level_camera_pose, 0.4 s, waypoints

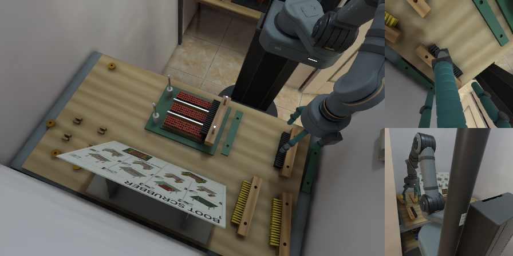R 366 704 286, 0 100 2, -93 -1 37, 104. Base. Camera 838, 5 91 41, 100 -5 0
R592676321500600502407499537104 B500500500

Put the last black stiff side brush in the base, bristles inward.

R592702322500600500407500537104
